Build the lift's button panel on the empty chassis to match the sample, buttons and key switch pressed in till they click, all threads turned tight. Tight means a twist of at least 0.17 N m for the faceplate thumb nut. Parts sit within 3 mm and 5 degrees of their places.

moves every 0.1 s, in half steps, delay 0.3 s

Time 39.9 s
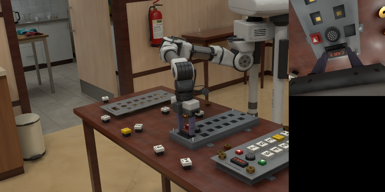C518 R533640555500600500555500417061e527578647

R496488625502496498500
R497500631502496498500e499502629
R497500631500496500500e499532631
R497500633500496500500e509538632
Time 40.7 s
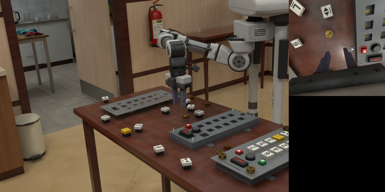C518 R531630602500600499559500419038e527575690

R497500631500496498500e580506620
R497500631502496500500e586516611
R497502631502496500500
R499500633500496500500
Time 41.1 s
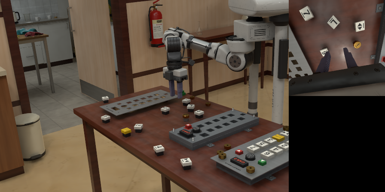C518 R529630630500600499561500421038e538578718

R503500632500496500500
R513500629502496500500
R523500627502496498500e628510564
R538500623502496498500e649486554
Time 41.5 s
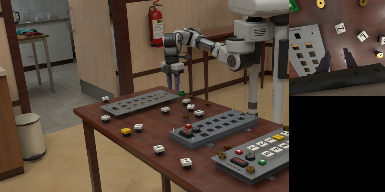C518 R528630655499600499563500422038e558583741

R554502614500496500500e652496539
R554514594
R546528572e605520513
R528540542e568498502
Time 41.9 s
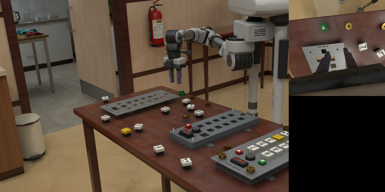C518 R534630686500600500566500425038e586586756

R511544515502498500500e530494499
R502530504
hold
R500500500
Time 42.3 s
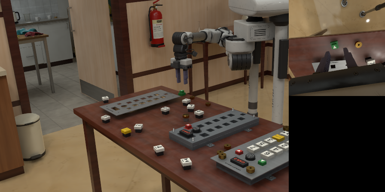C518 R542637699500600500566500425038e610588760

hold
R498504500
R494520504
R493536507
R494540504
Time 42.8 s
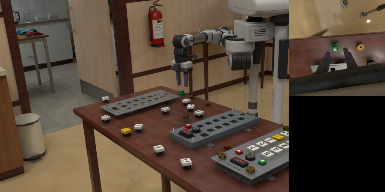C518 R542639699500600500567500426038e611589760

R498534502
R500520502
hold
hold
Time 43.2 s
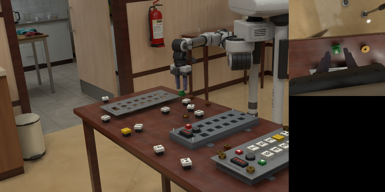C518 R541646700500600500567500426038e610592760

R500500500500500500472
hold
hold
hold
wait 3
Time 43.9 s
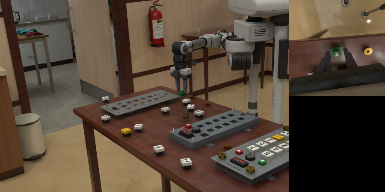C518 R541648701500600500567500426038e610593760

hold
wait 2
R500472500500500500504
R498444496500498500500
R493422483500490500500
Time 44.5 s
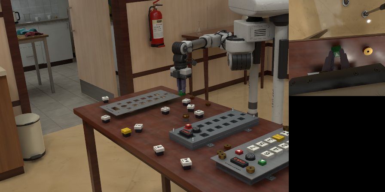C518 R541648701500600500567500426017e610593760

R483416463500478498500
R470444430500460498500
R457480399500442500500
R458498383500434500500
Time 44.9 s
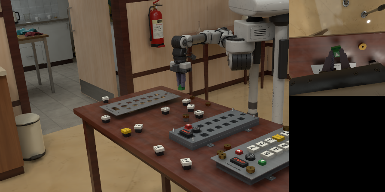C518 R541638699499600500569501428017e609588759

R466500378498430500500
R478500377498428500500
R489500374498428500500
R499500374500428500500
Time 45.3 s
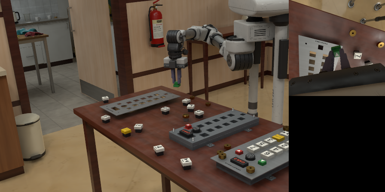C518 R533631679500600501591500459017e584582754

R508500375500428500500
R514502376498428500500
R516502376498428500500
R520500376498428500500
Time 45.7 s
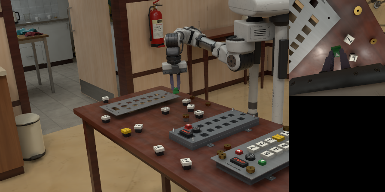C518 R531630652500600501599500513017e556581739

R522500376498428500500
R522500376498428500500
R522500376498428500500
R522500376500428500500
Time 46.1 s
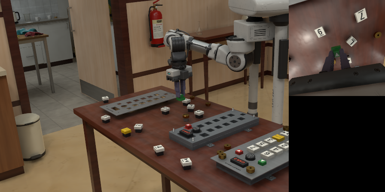C518 R535631625500600501578500562017e536581716

R522500378500428500500
R520500378498428500500
R520500376498428498500
R520500376498428500500
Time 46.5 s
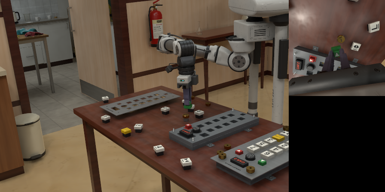C518 R540631598500600501534499594017e524582687

R520504378498430500500
R517512394498438500500
R513522415498448500500
R508536449498468500500
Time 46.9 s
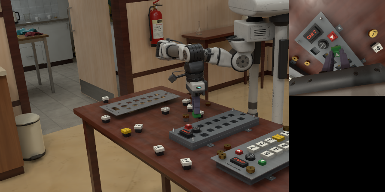C518 R546631571500600501481500598017e523584659

R502542480
R498528496500498500500
R498508500500500500500
hold
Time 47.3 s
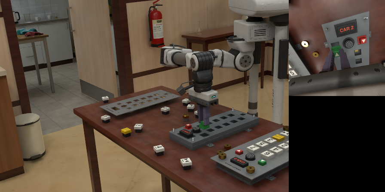C518 R550635553500600500445500584017e527588641

hold
hold
hold
R500504500
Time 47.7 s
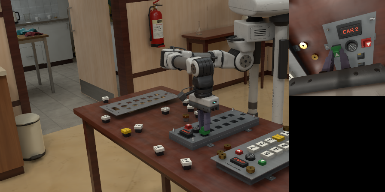C518 R549639552500600500445500583017e526590640

R498508500
R498512500
R500514500
R500516500
R500516500
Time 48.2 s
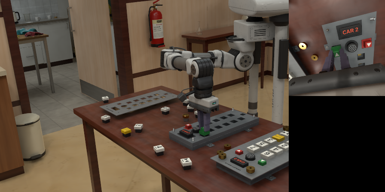C518 R549640552500600500445500583017e526590641

R500516500
R500514500
hold
hold
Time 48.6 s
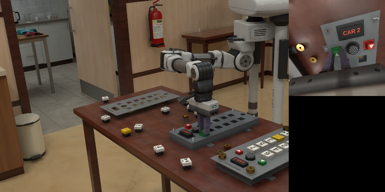C518 R549643552500600500445500583017e526591641

hold
R500502500500500500510
hold
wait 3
R500498500
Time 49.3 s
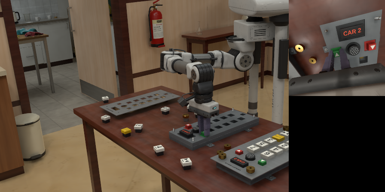C518 R549644552500600500445500583017e526592641

R500494500
R500470500
R497446506500500500517
R481438534
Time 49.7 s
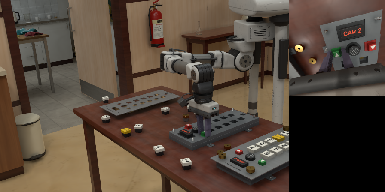C518 R549644552500600500445500583027e526592641

R464444569
R450466597e478498598
R443488611e479512614
R439500615e488508619
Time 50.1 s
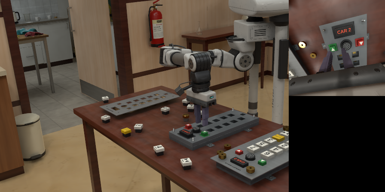C518 R546633557500600500445500583033e526587644

R437502616e500488624
R439500615e512476621
R439500615502498500500e518490619
R439500615e524504614
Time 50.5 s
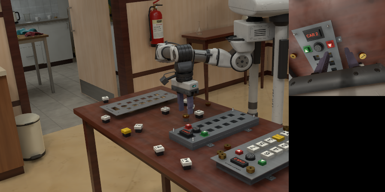C518 R534631581500600500445500583044e522588667

R439500615e527516608
R439500615500500500500e532518600
R439500615e544494599
R439500615e552476590
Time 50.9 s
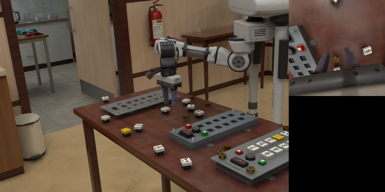C518 R520631606500600500444500583044e525586693

R439498615e549488578
R439500615e546504570
R439500615500498500500
R439500615
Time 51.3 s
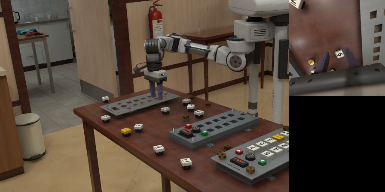C518 R508631628500600500444500583044e534585715

R441504611
R451520590
R465536565
R483548534
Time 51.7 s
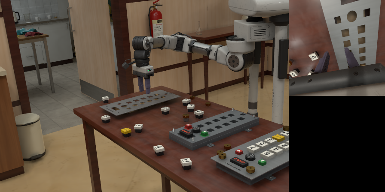C518 R492630656500600499443500582044e543587729

R495550510
R498530500
R500510500
hold
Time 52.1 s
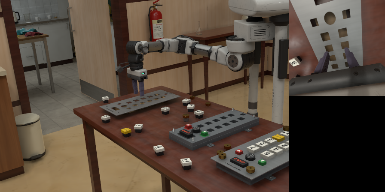C518 R486639668500600500443500582044e548592734

hold
R498512498
R498524498
R498528498
R500522498
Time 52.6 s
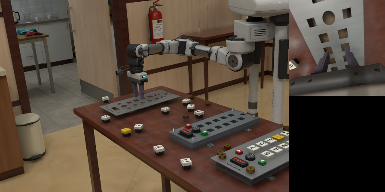C518 R486641668500600500443500582044e548594734

R500514500
R500510500
hold
hold
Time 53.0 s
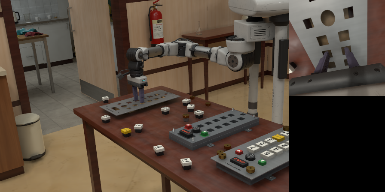C518 R485646667500600500443500582044e547596734

R500500500500500500460
R500500500500500500460
R500500500500500500460
hold
R500500500500500500467
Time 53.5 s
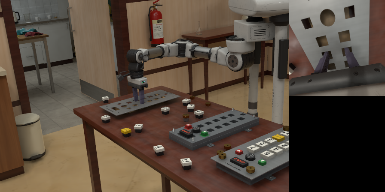C518 R485648667500600500443500582044e547597735

hold
hold
hold
R500478500
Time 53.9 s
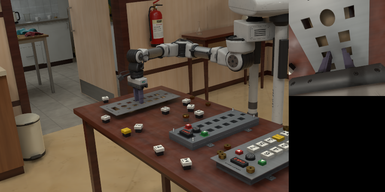C518 R485648667500600500443500582030e547597735

R502458496
R518448476
R536452455
R552470431
R565488416
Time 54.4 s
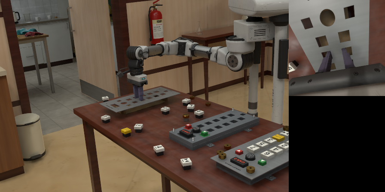C518 R486642667500600500443500582030e547595734

R571496410
R573498408
R573498408500500498500
R571498410
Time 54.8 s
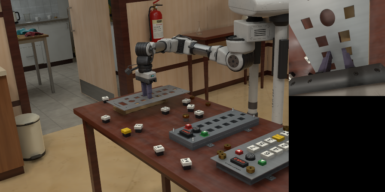C518 R498638651499600500444500583030e545591731

R571496410500500500500
R571496408
R571498408
R571498410
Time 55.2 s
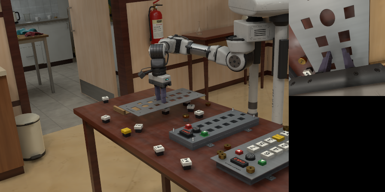C518 R514638632500600500444500583030e538588722

R571498410
R573498410
R573498410500500500500
R571496410
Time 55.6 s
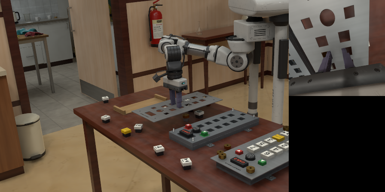C518 R530638612500600500444500583030e529585706

R569498410
R569498410
R563498418
R554500431
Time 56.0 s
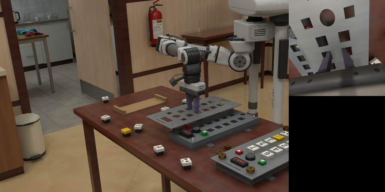C518 R544638595499600500445499583030e524581684

R538510453
R522518472
R507514489
hold
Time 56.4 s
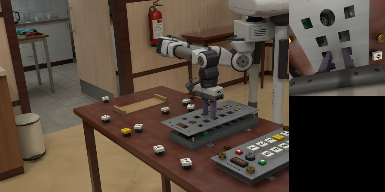C518 R558638578499600500444499583030e524580662

hold
hold
R500500500
hold
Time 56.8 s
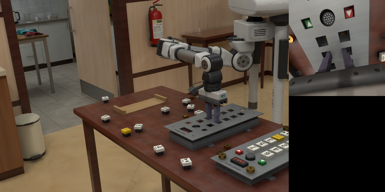C518 R561641574500600500444500583030e524581658

R502504500
R500508500
R500510502
R500512502
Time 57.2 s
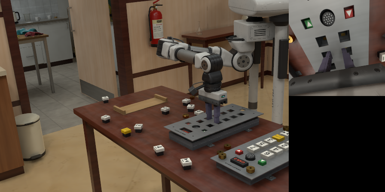C518 R561641574500600500444500583030e524581658

R500518500
R500512500502500498500
R500504500
hold
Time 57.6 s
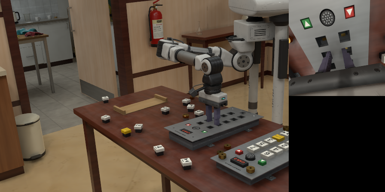C518 R561644574499600500445500583030e524582658

hold
R500500500
R500500500500500500510
hold
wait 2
